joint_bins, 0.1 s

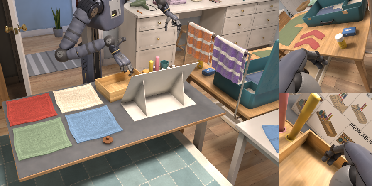R joints -20 35 -9 143 9 -80 50, 358 -233 111, 4 16 -99, 97 -25 0, 56, tips 15 11 124, 24 82 125, 6 82 125, -10 41 66, -22 39 59. L joints 22 105 -46 138 40 -38 82, 399 351 223, 8 -16 -98, -98 -18 -5, 78, tips 15 0 124, 24 -93 126, 6 -93 125, -10 -40 66, -21 -39 59. Torso joints 768. Base. Camera 1239 -1654 1004, -41 74 -53, 87 50 3

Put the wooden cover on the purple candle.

121 133 143 125 138 134 128 150 128 128 128 128 128 128 128 128 128 128 128 128 128 128 128 128 128 128 128 128 128 128 207 128 128 128 128 128 128 128 128 128 128 128 128 128 128 128 128 128 128 128
